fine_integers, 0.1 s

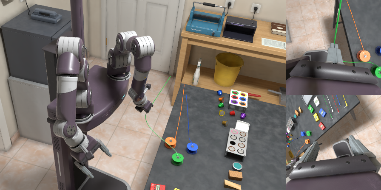R 288 -398 1107, 43 27 -86, -24 -88 -40, 94. L 250 178 943, 10 55 -83, 97 -24 -4, 0. Base. Camera 722 -1111 2082, -29 74 -60, 90 42 8
28842,-39788,110657,-26892,4675,-5598,9400,24951,17771,94259,-21174,-16404,-6089,0,0,0,0

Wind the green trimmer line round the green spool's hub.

28831,-39794,110653,-26894,4675,-5594,9400,24692,14629,92818,-21629,-15601,-5637,0,10,-12,-5
